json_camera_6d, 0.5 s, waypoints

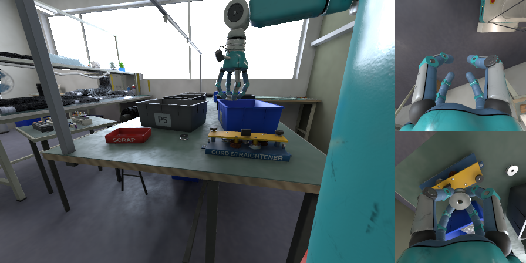R 112 -117 477, -1 95 31, -9 -31 95, 33, tips 0 -24 122, 22 0 122, 0 22 122, -24 0 122. L -395 28 49, 0 95 31, 100 -1 5, 38, tips 0 26 123, 25 0 123, 0 -26 123, -25 0 123. Base. Head -50 18. Camera 235, 0 -95 -31
{"right": {"position": [0.112, -0.117, 0.477], "rotation": [-0.996, 0.024, -0.091, -0.094, -0.308, 0.947], "gripper": 0.033, "thumb": [0.000, -0.024, 0.122], "index": [0.022, 0.000, 0.122], "middle": [0.000, 0.022, 0.122], "ring": [-0.024, 0.000, 0.122]}, "left": {"position": [-0.395, 0.028, 0.049], "rotation": [-0.055, -0.309, 0.949, 0.998, -0.014, 0.054], "gripper": 0.038, "thumb": [0.000, 0.026, 0.123], "index": [0.025, 0.000, 0.123], "middle": [0.000, -0.026, 0.123], "ring": [-0.025, 0.000, 0.123]}, "base": [0.000, 0.000, 0.000], "head": [-0.871, 0.311]}

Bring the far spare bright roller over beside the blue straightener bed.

{"right": {"position": [0.113, -0.118, 0.477], "rotation": [-0.996, 0.024, -0.091, -0.094, -0.309, 0.946], "gripper": 0.018, "thumb": [0.000, -0.003, 0.111], "index": [-0.007, 0.001, 0.104], "middle": [0.001, -0.007, 0.105], "ring": [0.006, 0.001, 0.105]}, "left": {"position": [-0.394, 0.028, 0.049], "rotation": [-0.055, -0.311, 0.949, 0.998, -0.013, 0.054], "gripper": 0.038, "thumb": [0.000, 0.026, 0.123], "index": [0.026, 0.000, 0.123], "middle": [0.000, -0.026, 0.123], "ring": [-0.026, 0.000, 0.123]}, "base": [-0.110, 0.010, -0.135], "head": [-0.870, 0.311]}
